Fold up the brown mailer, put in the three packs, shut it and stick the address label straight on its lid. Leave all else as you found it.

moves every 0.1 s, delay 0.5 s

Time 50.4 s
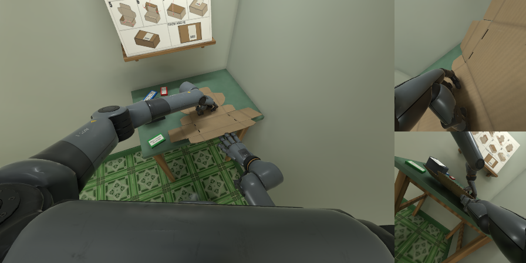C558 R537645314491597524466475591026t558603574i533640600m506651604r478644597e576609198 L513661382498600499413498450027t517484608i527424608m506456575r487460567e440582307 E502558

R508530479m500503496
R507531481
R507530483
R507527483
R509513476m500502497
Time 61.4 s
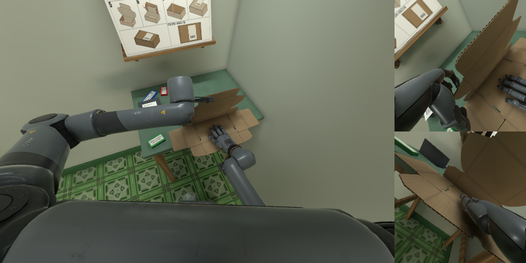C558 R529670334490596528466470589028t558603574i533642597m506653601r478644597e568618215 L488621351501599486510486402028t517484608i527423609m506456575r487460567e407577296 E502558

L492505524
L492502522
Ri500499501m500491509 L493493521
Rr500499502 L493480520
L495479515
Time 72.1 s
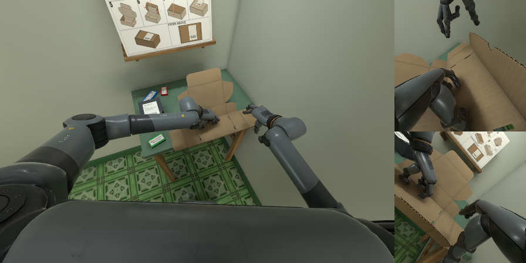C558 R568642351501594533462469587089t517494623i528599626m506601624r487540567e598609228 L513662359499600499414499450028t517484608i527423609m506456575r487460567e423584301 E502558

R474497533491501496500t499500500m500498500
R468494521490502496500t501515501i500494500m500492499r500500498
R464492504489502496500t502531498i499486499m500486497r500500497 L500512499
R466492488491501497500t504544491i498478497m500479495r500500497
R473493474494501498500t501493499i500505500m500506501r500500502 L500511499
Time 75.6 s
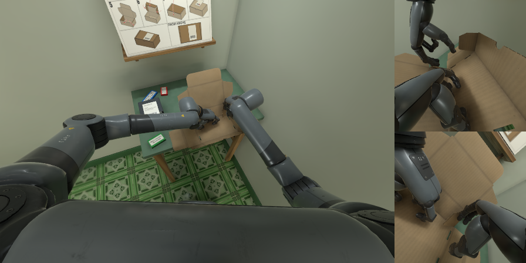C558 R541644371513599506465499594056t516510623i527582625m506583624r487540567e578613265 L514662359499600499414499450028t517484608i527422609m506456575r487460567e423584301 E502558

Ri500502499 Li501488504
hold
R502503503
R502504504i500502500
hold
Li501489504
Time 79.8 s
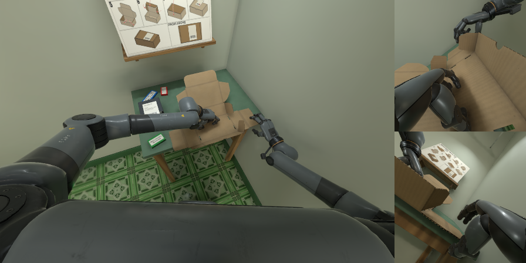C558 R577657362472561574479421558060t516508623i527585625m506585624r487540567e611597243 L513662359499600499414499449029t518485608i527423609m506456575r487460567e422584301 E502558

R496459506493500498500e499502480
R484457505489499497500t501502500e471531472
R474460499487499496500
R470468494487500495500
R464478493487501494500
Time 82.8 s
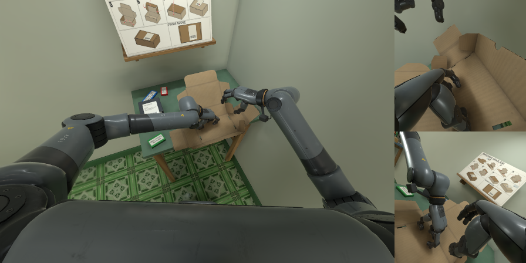C558 R538618358470593521423464553048t517515623i527580624m506580624r487540567e602602257 L513660358498600498414498449033t518485608i527414613m506456575r487460567e421583301 E502558

R496519505499487496500t500502500i500499500 L492474492502489497500i500502499
R495517502499490497500t501516496i499493498m500493497r500500498 L490480491502486497500
R494515499499494498500t501500500i500501500m500499500r500499500 L487487490502484498500
R494514498500497499500t501509497i500495499m500495498r500500499 L485493491502483499500e490509486
R493514497t499494502i500502501m500503501r500500501 L484498492501482499500
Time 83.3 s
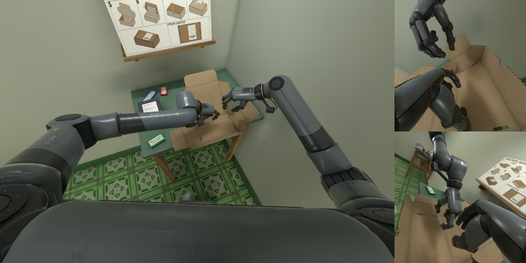C558 R538626361473596507407472525024t517526623i525567624m506566625r487540567e599597271 L511644355502600501420502439029t518485608i527422610m506456575r487460567e412582297 E502558

R493514498m500503501 L484500491501481499500
R494514498 L483501491501481500500
R494514497 L483501492501481500500
R495515497 L483502493501481500500
R496516498 L483503494501481500500
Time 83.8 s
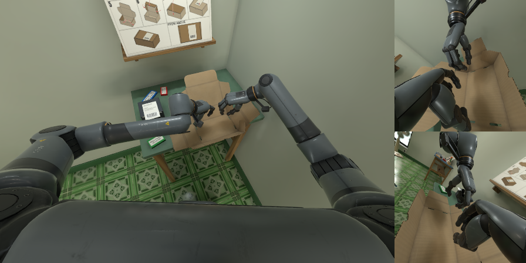C558 R535635361476597503404476512010t518535621i525563624m506561623r487540566e595598275 L505636350505600506441508420029t518485608i527423609m506456575r487460567e405587289 E502558

R498516499 L483504496501482500500e501508491
R499516500 L483505497501482500500e502508493
R499517500 L483506497501481500500e504510492
R498517499 L483505496501481500500e505510492
R499517499 L483504495501481501500
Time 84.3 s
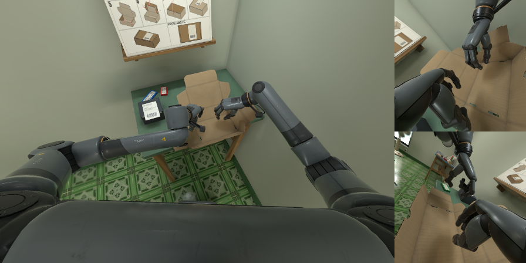C558 R532643360476597503404476513019t516529624i525565624m506565624r487540567e593600274 L495637346503599510474510404029t518485608i527423609m506456575r487460567e404594281 E502558

R499516499 L485504496501482501500
R499510500 L491504497500489500500
L497502499
Rt500498500
hold
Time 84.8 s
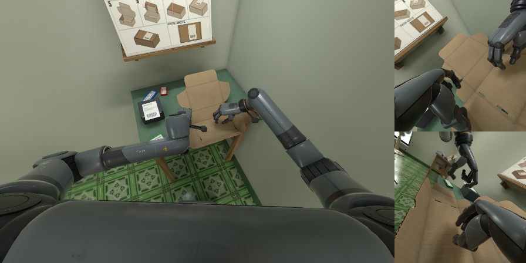C558 R531652359476597503404476513019t516529624i525565624m506565624r487540567e590602274 L486639344500599512509512401029t518485608i527423609m506456575r487460567e405599276 E502558

hold
Rt500497501 L500500501
hold
L499500502
hold
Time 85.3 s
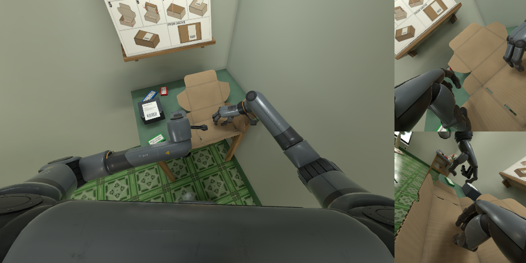C558 R531654360476597503404476513018t517530623i525565624m506565624r487540567e589602274 L482640343498599513522513403029t518485608i527423609m506456575r487460567e407601275 E502558

Rt500497501
Rt500496501
hold
R500506499
R500508498
R499510498
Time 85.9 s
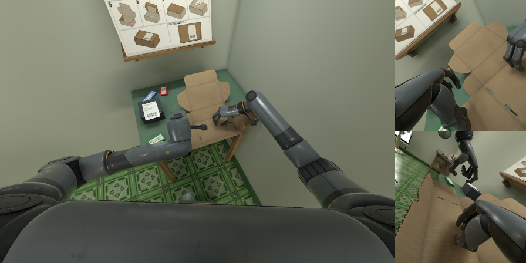C558 R531654360476597503404476513019t517529623i525565624m506565624r487540567e589602274 L482640343498599513522513403029t518485608i527423609m506456575r487460567e406600275 E502558

R499511497t499496501
Rt499495502
R499511497499499500500
Rt500494502
hold
Rt501493502
Rt501492502
hold
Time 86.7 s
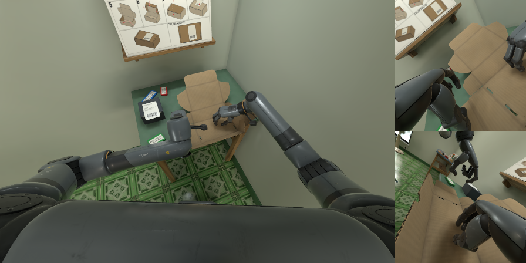C558 R531654360477597504403477512018t516531623i525565624m506565624r487540567e589602275 L482640344498599513522513403029t518485608i527423609m506456575r487460567e406600275 E502558

Lt499500501i500499502
Rt502491501 Lt499504507i500493509m500499511
Lt499513514i501482515m500490532
Lt500523512i502478511m500462545
Lt500523506i501484505m500441535
Rt502491502 Lm500456515
Li500495499m500473501
Lm500489499
Rt502491502
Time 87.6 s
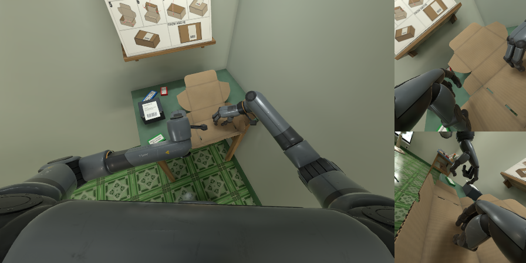C558 R531654360477597504403477512019t516530623i525565624m506565624r487540567e589602275 L482640343498599513522513403047t516494619i528408623m506452600r487460567e406600275 E502558

L497502504498499497500t500495501i499509501m500509500
Rt502490502 L491503510495497491500t500490502i499515501m500512500
R499512497 L486504514492496486500t500488501i499513500m500512500
L485504515491496484500t500486500i499511500m500512500
L485505516492496485500t500489500i499506500m500512500e488494493
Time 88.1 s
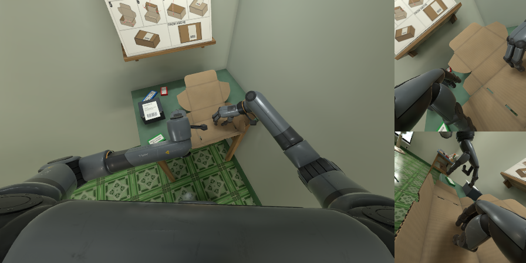C558 R531654360477597504403477512019t517529623i525565624m506565624r487540567e589602275 L482640343498599513522513403096t516513622i529394623m506394624r487460567e407600275 E502558

R500512497 L485507518493496487500t500494500i499506500m500505500e490494495
L484512520495497490500i500501500e494496497
L485519524497498495500t501488500i500505500m500504499r500500499e499499500
L494524522499499498500t500498500i500502500m500502500r500501500e507503505
L511525515t500493500i500505500m500504500r500500499
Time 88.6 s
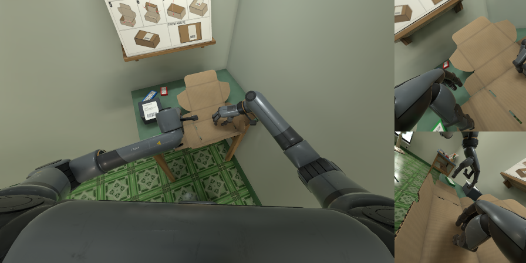C558 R531654360477597504403477512020t517529623i525565624m506565624r487540567e589602275 L477641348518598501528496404068t517497623i527412625m506411625r487460567e401598271 E502558

L524516503500500503500t500503500i500499500m500500501r500500501
L528498490500499508500t500502500
Rt502490502 L528486484500499512500m500499500
L529482483500499515500
L533483489501499516500
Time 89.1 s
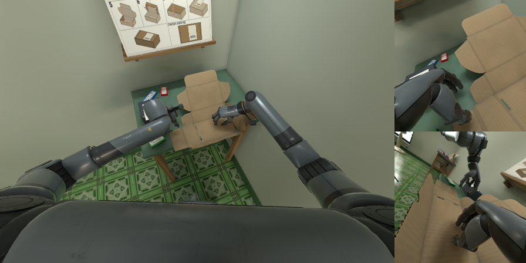C558 R531654360477597504403477512020t517528623i525565624m506565624r487540567e590602275 L472650358530595496531486406054t517488624i527418625m506417624r487460566e403599272 E502558

L539488499502500514500e539499529
L540496511502500510500i500502500e541496528
L537505522502501505500i500503500e539495523
L526509522
Rt503492502 L511506512
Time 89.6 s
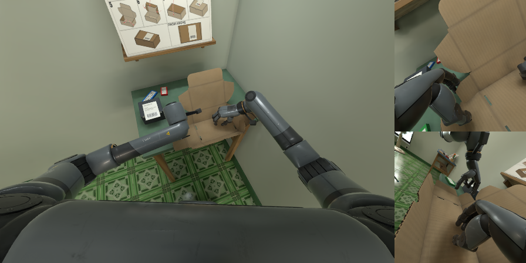C558 R531654360478597504403477512020t517528624i525565624m506565624r487540567e590602275 L488646352509600497535494407056t517489624i527415625m506417625r487460567e416603281 E502558

Rt503491502 Li500499500
hold
hold
Li500498500
L501502502
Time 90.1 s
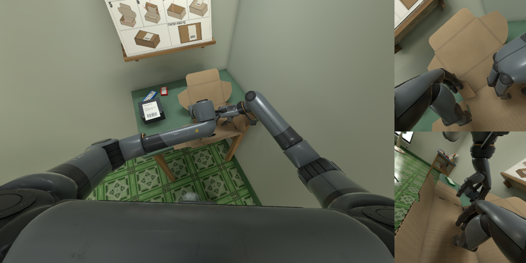C558 R530654360477597504403477512020t517529624i525565624m506565624r487540567e589602275 L501647359499600499535500406055t517489624i527419625m506417625r487460567e432601291 E502558

hold
hold
Li500498501
L500501502
Rt503491501 L500502503
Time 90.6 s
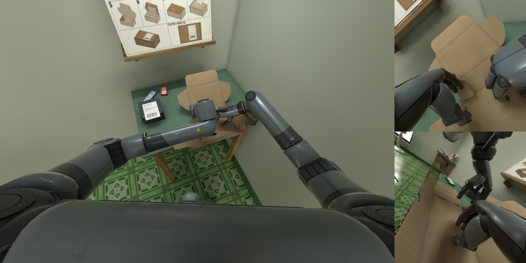C558 R531654360477597504403477512020t517529624i525565624m506565624r487540567e589602275 L502647359500600500535500406055t517489624i527418625m506417625r487460567e432601291 E502558

Li500499500
hold
Li500499499
hold
hold
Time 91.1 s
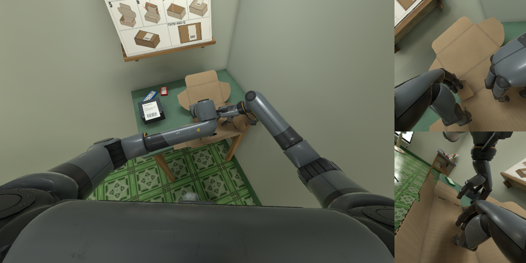C558 R531654360477597504403477512020t517529624i525565624m506565624r487540567e589602275 L502647359500600500535500406056t517489624i527417625m506417625r487460567e432601291 E502558

hold
L500482493t500497500i500503500m500503500
L500465485500501500500t500495500i499505500m500505500
L499468489498506499500m500505500
L497481497496511498500t500497500i500502500m500502500r500500499
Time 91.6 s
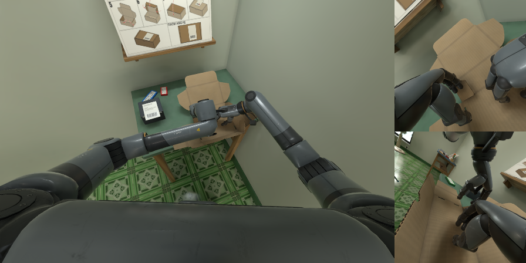C558 R531654360477597504403477512020t517528623i525565624m506565624r487540567e589602275 L502647360500600500535500406056t517489624i527417624m506417625r487460567e432601291 E502558

L496491505495514497500t501484497i499508499m500508498r500500498e483491503
L496497508495516497500t500499500i500502500m500501500r500500499
L496499510495518497500r500500501
L497500510495518496500r500500501
L496500510495517496500
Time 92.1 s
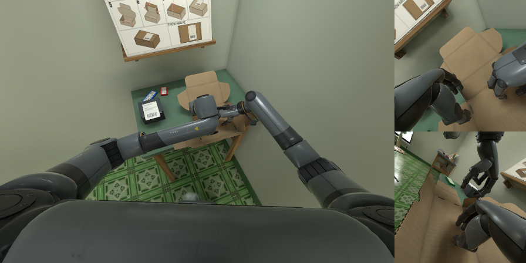C558 R531654360477597504403477512020t517528623i525565624m506565624r487540567e589602275 L501635355502600498527497404047t517485624i526421624m506422625r487460567e427600291 E502558

Rt503492502 L496500510494517496500
L496500510494518496500
L497500510495518496500
L497500510495517497500
Rt503492502 L497500510495517497500
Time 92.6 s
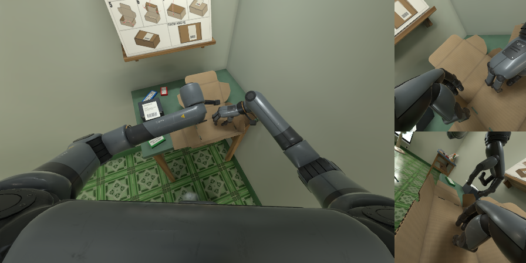C558 R531654360477597504403477512020t517528623i525565624m506565624r487540567e589602275 L500634358505599488498488401043t517483624i526423624m506423625r487460567e420595292 E502558

L497500510495517496500
L496500510495517496500
Rt503492502 L496500510494517496500
L497500510494518497500
L498500510495518497500
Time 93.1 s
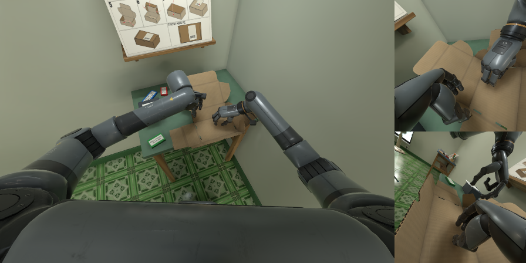C558 R531654360477597504403477512020t517528623i525565624m506565624r487540567e589602275 L498633363506597476465480409044t517484624i526423624m506423625r487460567e417590295 E502558

L498501509495517496500
L497505507495515497500
L498509504496512497500
Rt503492501 L498516499498509498500
L499521494499505499500
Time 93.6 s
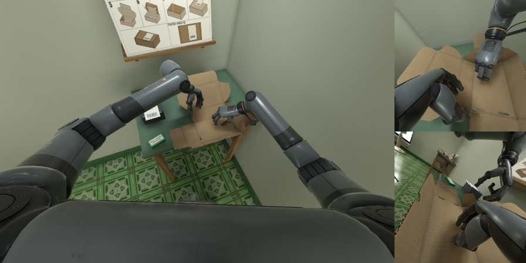C558 R531654360477597504403477512020t517529624i525565624m506565624r487540567e589602275 L496633367503594465435475428044t517484624i526423624m506423625r487460567e420584300 E502558

L498527490499502500500
L499528489
L500518493
L500507499
hold
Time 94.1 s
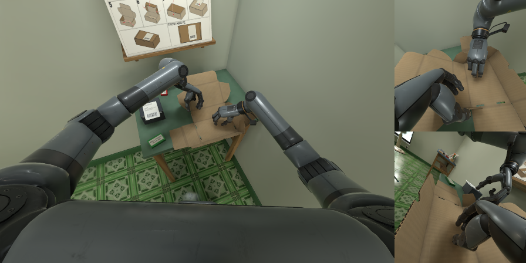C558 R531654360477597504403477512019t517529624i525565624m506565624r487540567e589602275 L494638367499591459419475447044t517484624i526423624m506423625r487460567e425584302 E502558

hold
L502501501t500496500i500502500m500503500
L502501502t500494500i500505500m500505500
L502501503t500494500m500505500
L502501503499500500500t500495500i500504500m500505500
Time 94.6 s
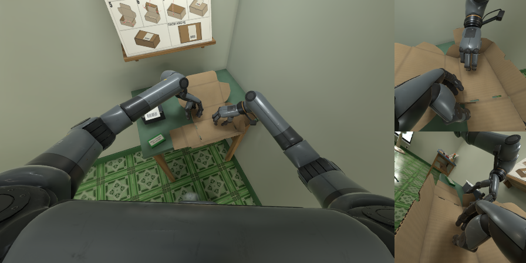C558 R531654360477597504403477512020t517529623i525565624m506565624r487540567e589602275 L494646364498591458419474448044t517484624i526423624m506423625r487460567e424588300 E502558

L503501502t500496500i500504500m500505500
L502501503t500496500i500504500m500505500
L502502503t500495500i500504500m500505500
L502502503t500495500i500504500m500505500
L502502502499500500500t500495500i500504500m500505500
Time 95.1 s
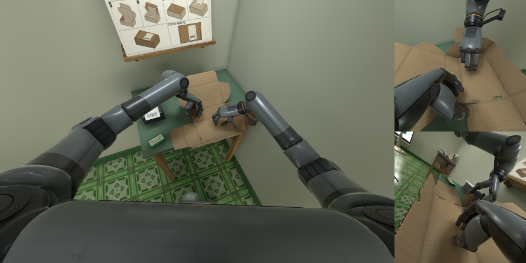C558 R531654360477597504403477512020t517529623i525565624m506565624r487540567e589602275 L495646364498591458419474448033t517478624i526428624m506428625r487460567e426587300 E502558

L502501502t500495500i500504500m500505500
Rt503493502 L502501503t500495500i500504500m500505500
L503501503t500495500i500504500m500505500
L503501503t500494500i500505500m500505500
L502501503t500494500i500505500m500505500
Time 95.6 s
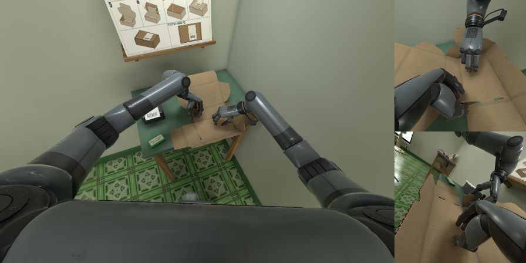C558 R531654360477597504403477512020t517529623i525565624m506565624r487540567e589602275 L496647365498590457419474448019t517471624i525435624m506437625r487460567e427587301 E502558

L502502503499500499500t500494500i500505500m500505500
L502502502500500500500t500500499i500505500m500502500
L502501498506500503500i500505500m500500499
L503501493513500505500t500491497i500502499m500504498e480504491
Rt502492502 L503501491515500505500t502478493i499507497m500509496r500500498
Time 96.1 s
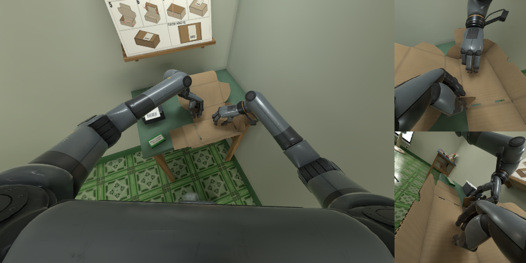C558 R531654360477597504403477512019t517529623i525565624m506565624r487540567e589602275 L497647366498590457419474448004t517464624i525441625m506445625r487460567e429587302 E502558

L503502490515500505500t504469487i499512494m500514493r500500497
L504502490516500505500t505468485i499515493m500517491r500500497
L504503490516500505500m500517490r500500497
L504504491515500505500t505470485m500517490r500500497
L504505491515500505500r500500497
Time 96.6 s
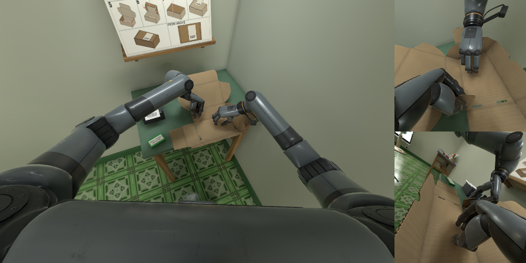C558 R531654360477597504403477512019t517529623i525565624m506565624r487540567e589602275 L498647364494595468420476445000t517462623i524446624m506446625r487460567e423588299 E502558

L504505491515500505500r500500497
L503506491515500506500
L503507492516500506500r500499497
L504508492516499505500
Rt502492501 L503508492515499505500
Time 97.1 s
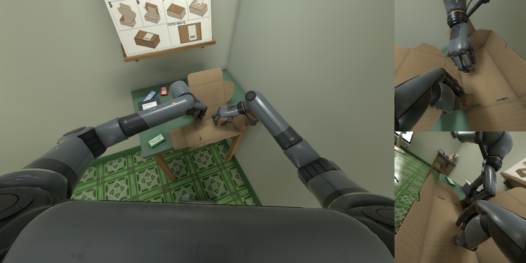C558 R531654360477597504403477512019t517529624i525565624m506565624r487540567e589602275 L500648360484599497422486439000t516459623i524446624m506446625r487460562e417593292 E502558

L503508493514500505500r500499499
L502506496509500504500
hold
hold
hold
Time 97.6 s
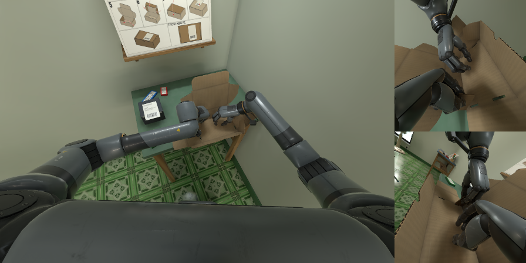C558 R531654360477597504403477512019t517529624i525565624m506565624r487540567e589602275 L501650355475593526423497437000t516459623i524446624m506446625r487459557e416599285 E502558

L500504501
L500506501
L500509501
L499511502
L498512503
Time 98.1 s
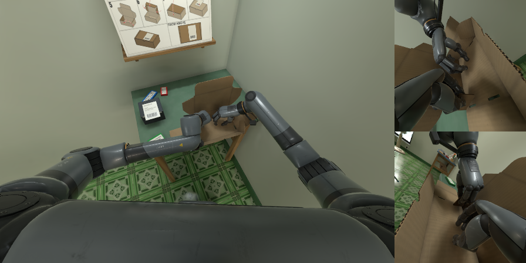C558 R531654360477597504403477512019t517529623i525565624m506565624r487540567e589602275 L501651354471588537423500437000t516459623i524446624m506446625r487458557e417601283 E502558

R500513497 L498514502t506470485i499516492m500516492r500499500
L498515502t505469484i499514493
R500513498t504493502 L497515502
hold
R500514498
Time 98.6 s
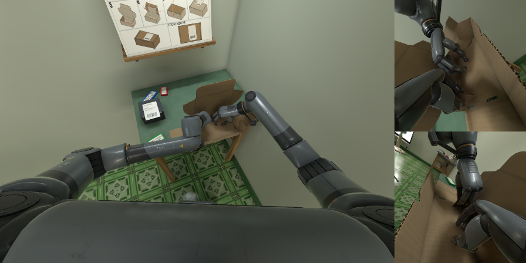C558 R531654360477597504403477512019t516529623i525565624m506565624r487540567e589602275 L502653354471588537423501437000t516459623i524446624m506447624r487458557e417602283 E502558

hold
R500493502499501501500t505485502i501507500m500507500 L497516502
R500477500498502502500t506477501i501512500m500512500 L497517502
R500460501499504504500t501480499i502516500m500516500 L496518501
R500452500500508505500t497488498i502517500m500517500
R500451501501512505500t496491499i502516500m500516500
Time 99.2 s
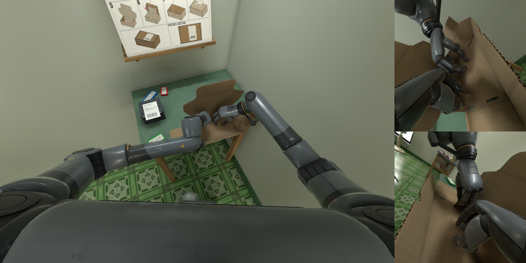C558 R531655361477597504403477512019t516529623i525565624m506565624r487540567e589602276 L502653355471588538423502437000t516459623i524445624m506447624r486457557e418602284 E502558

R503455501501514506500m500511500 L496518501
R508464501501515506500
R513474500501516506500 L496519501
R519485498502517505500
R523495496502517504500
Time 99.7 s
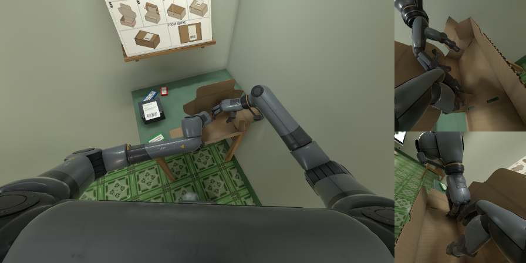C558 R531636359473596506406472521064t519505624i527585625m506585624r487540567e596601270 L503653355471588538423502437000t516458623i524444624m506447624r486457557e418602283 E502558

R526502495502518503500
R528504494502519503500
R529504494502518503500
R530505494502518503500
R532507494502518503500
